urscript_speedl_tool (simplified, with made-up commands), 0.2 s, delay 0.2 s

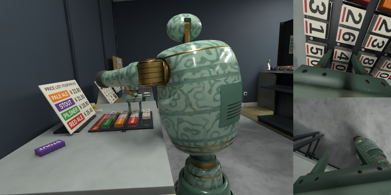R 314 189 1307, 0 100 0, 69 0 -72, 85. L -100 301 1128, 1 100 0, -100 1 1, 62. Base. Camera 1188, -1 18 98, 100 7 0

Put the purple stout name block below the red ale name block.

right: speedl(in_tool([0.000, 0.000, 0.000, 0.00, 0.00, 0.00]), a=5)
right: rq_move(58)
left: speedl(in_tool([0.079, 0.061, -0.066, 0.01, -0.06, 0.12]), a=5)
left: rq_move(91)
set_base([0.000, 0.000, 0.00])
